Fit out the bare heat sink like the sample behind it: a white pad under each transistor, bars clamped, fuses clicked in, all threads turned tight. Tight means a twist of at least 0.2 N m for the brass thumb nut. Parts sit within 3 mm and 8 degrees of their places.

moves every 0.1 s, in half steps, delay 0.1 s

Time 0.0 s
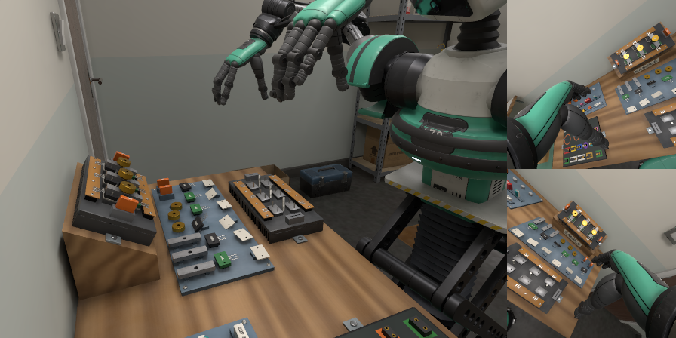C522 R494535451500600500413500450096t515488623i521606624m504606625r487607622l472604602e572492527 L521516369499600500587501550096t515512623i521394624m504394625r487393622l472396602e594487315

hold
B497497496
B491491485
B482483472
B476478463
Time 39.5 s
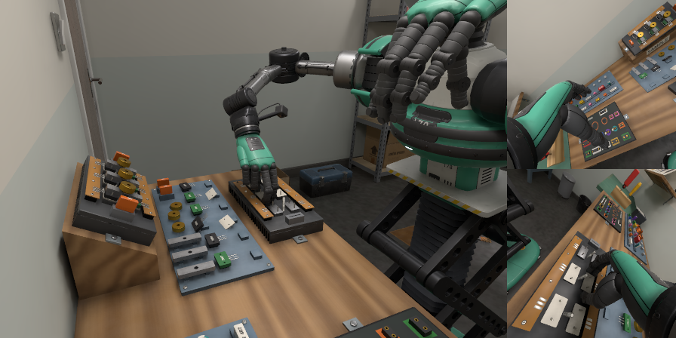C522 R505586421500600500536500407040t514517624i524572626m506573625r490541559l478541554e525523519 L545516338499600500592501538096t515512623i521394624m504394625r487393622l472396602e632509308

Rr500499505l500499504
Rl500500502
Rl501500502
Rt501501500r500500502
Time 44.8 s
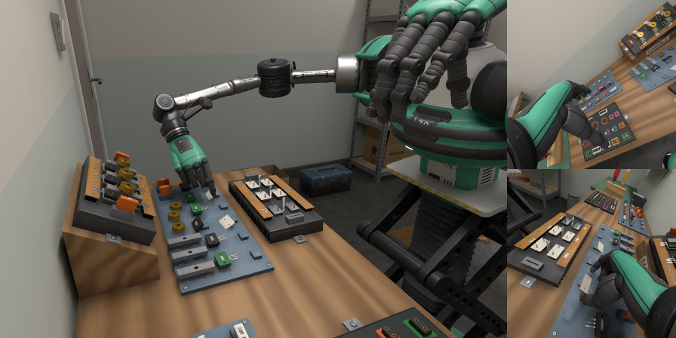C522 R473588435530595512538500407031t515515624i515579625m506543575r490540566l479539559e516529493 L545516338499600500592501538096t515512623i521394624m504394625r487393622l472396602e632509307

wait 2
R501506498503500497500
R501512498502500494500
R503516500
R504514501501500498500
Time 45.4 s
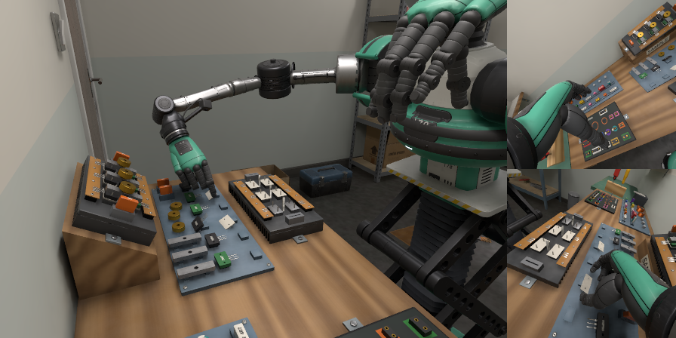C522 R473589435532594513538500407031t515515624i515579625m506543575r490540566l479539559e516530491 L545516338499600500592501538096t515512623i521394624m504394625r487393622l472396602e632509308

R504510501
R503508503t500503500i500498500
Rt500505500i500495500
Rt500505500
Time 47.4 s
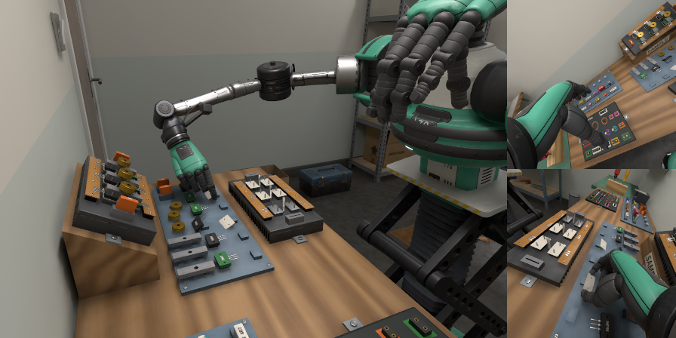C522 R474590435532594514538501407021t515521624i515571625m506544566r490540559l479539553e516531492 L545516338499600500592501538096t515512623i521394624m504394625r487393622l472396602e632509307

R530422486495500509500m500501501r499501501l500501501e512458554
R559440471494500516500m500500502l500500502e520462572
R586470460490500521500t501504500m500500503r500501502
R602490453488500527500
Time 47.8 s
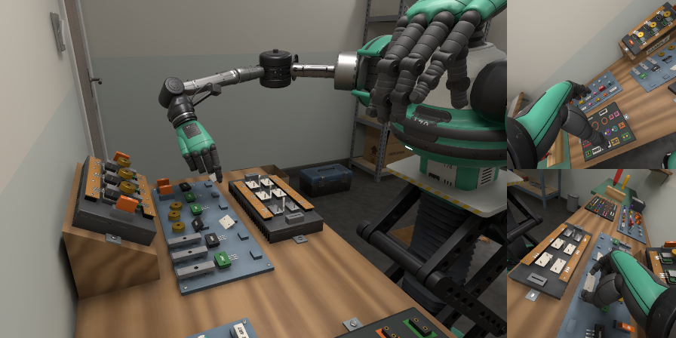C522 R479578432526596511538501407022t515521624i515571625m506544566r490541558l478541553e518523502 L545516338499600500592501538096t515512623i521394624m504394625r487393622l472396602e632509307

R609496448487500528500t500505499i501494499m500500501r500500501
R612496445487500528500t500507499
R610498447487500528500t500508499i501493499m500500499r500500499e520486535
R604500449485500527500i501492499m500500498l500501499e515480523
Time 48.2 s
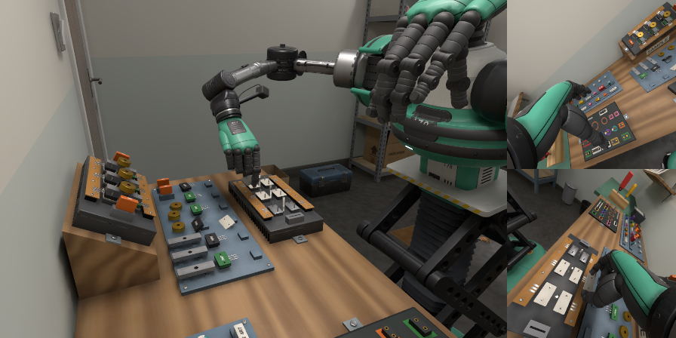C522 R500576421506600503538501407022t515521624i515571625m506544567r490541560l478540554e523521516 L545516338499600500592501538096t515512623i521394624m504394625r487393622l472396602e632509308

R596500455488500524500t500509499i501491499m500500497r500501498l500501498e508486512
R572510467490500518500r500501498e501494498
R548524477494500510500t501508499i501493499m500501498r500501498
R523528488496500505500t501506499
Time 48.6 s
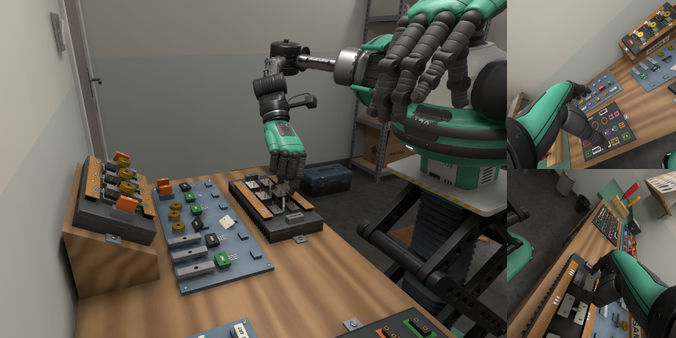C522 R519577412487599495538500407021t515521625i515571625m506544565r490542558l478541552e525517518 L545516338499600500592501538096t515512623i521394624m504394625r487393622l472396602e632509308

R508524496t501504499i501496499m500500501r499500500
R502514501t500504499m500499502r500499502l501499501
Ri500496499m500499503l501499502
Rr500499502
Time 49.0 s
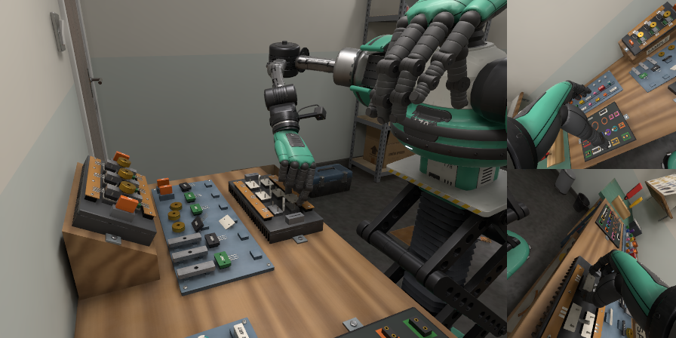C522 R521582410485599493538499407022t515521624i516571625m506544565r490542558l478541552e525519518 L545516338499600500592501538096t515512623i521394624m504394625r487393622l472396602e632509308

hold
hold
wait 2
R500502500
R500504497
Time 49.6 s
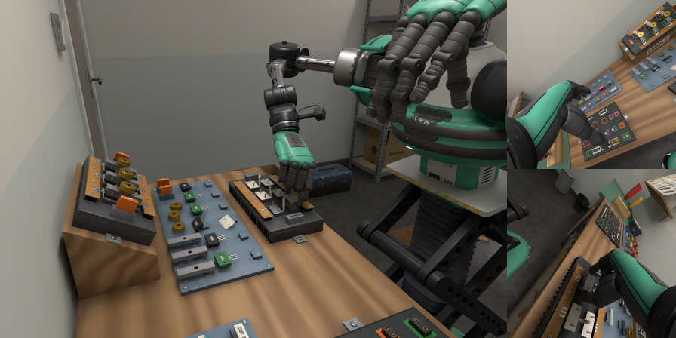C522 R521582410485599493538499407022t515521624i515571625m506544567r490541560l479540554e525519518 L545516338499600500592501538096t515512623i521394624m504394625r487393622l472396602e632509308

R500506497
R498506499
R500508500
R500510500
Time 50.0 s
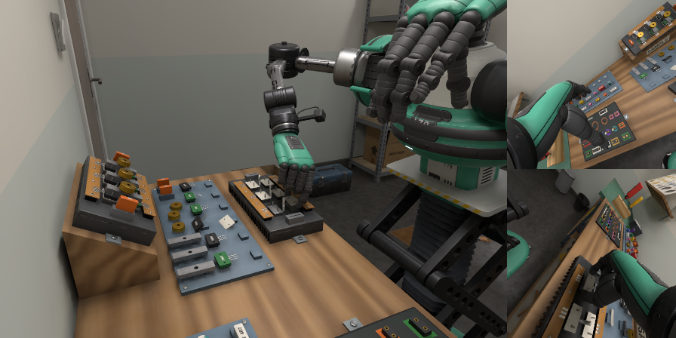C522 R521583410485599493538499407022t515521624i515571625m506544567r490541560l479540554e524519517 L545516337499600500592501538096t515512623i521394624m504394625r487393622l472396602e632509308

R502512501
R500512500
R500508500
R500504500t500504500i500497500m500500501r500500501l500500501
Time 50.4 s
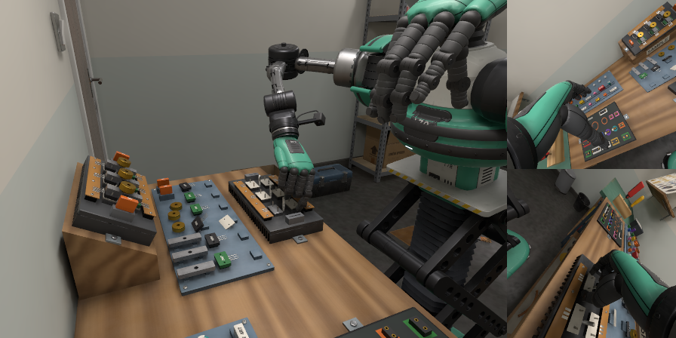C522 R521586410485599493538499407022t515521624i515571625m506544567r490541560l479540554e524520517 L545516338499600500592501538096t515512623i521394624m504394625r487393622l472396602e632509308

Rt500501500i500499500r500500501
Rt500499500i500501500m500500499r500500499l500500499
Rt500498500i500501500m500500499r500500499l500500499
Rt500498500i500502500
